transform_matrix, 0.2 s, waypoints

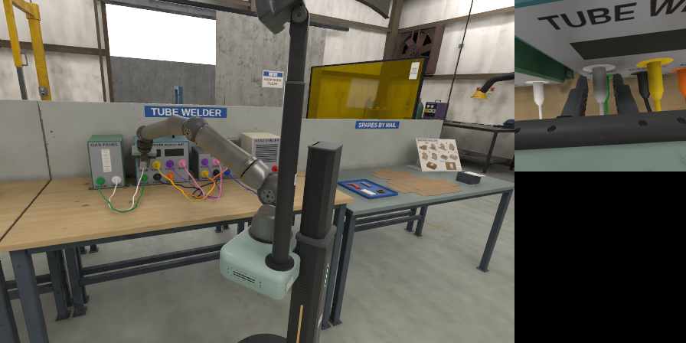R 840 -92 125, 50 -29 -82, -59 -80 -8, 31. Base. Camera -348 832 530, 46 -84 -28, -87 -50 5
matrix: 0.631 -0.595 0.498 0.840 -0.528 -0.800 -0.286 -0.092 0.568 -0.082 -0.819 0.125; gripper: 0.031
base: 0.000 0.000 0.000

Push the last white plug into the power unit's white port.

matrix: 0.631 -0.595 0.499 0.825 -0.528 -0.800 -0.286 -0.081 0.569 -0.083 -0.818 0.142
base: 0.000 0.000 -0.001
